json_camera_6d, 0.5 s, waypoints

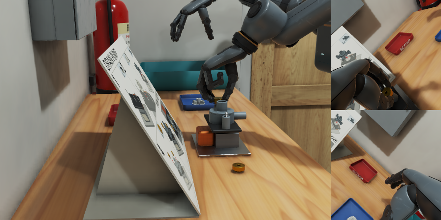R 91 -241 1271, 2 96 27, -98 7 -18, 96, tips 17 -13 122, 29 106 123, 6 107 125, -18 107 121. L 133 -35 981, 1 97 26, 98 4 -18, 17, tips 16 -29 123, 25 -62 124, 6 -64 124, -13 -42 57. Camera 341, -2 -96 -27
{"right": {"position": [0.091, -0.241, 1.271], "rotation": [0.188, 0.261, -0.947, -0.982, 0.069, -0.176], "gripper": 0.096, "thumb": [0.017, -0.013, 0.122], "index": [0.029, 0.106, 0.123], "middle": [0.006, 0.107, 0.125], "ring": [-0.018, 0.107, 0.121]}, "left": {"position": [0.133, -0.035, 0.981], "rotation": [0.187, -0.259, 0.948, 0.982, 0.036, -0.184], "gripper": 0.017, "thumb": [0.016, -0.029, 0.123], "index": [0.025, -0.062, 0.124], "middle": [0.006, -0.064, 0.124], "ring": [-0.013, -0.042, 0.057]}}

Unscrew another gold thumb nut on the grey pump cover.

{"right": {"position": [0.091, -0.240, 1.271], "rotation": [0.187, 0.260, -0.947, -0.982, 0.069, -0.175], "gripper": 0.096, "thumb": [0.017, -0.013, 0.122], "index": [0.029, 0.106, 0.124], "middle": [0.006, 0.107, 0.125], "ring": [-0.018, 0.107, 0.121]}, "left": {"position": [0.128, -0.034, 0.980], "rotation": [-0.759, -0.164, 0.630, 0.650, -0.209, 0.730], "gripper": 0.002, "thumb": [0.019, -0.047, 0.117], "index": [0.024, -0.055, 0.121], "middle": [0.006, -0.057, 0.121], "ring": [-0.013, -0.042, 0.057]}}
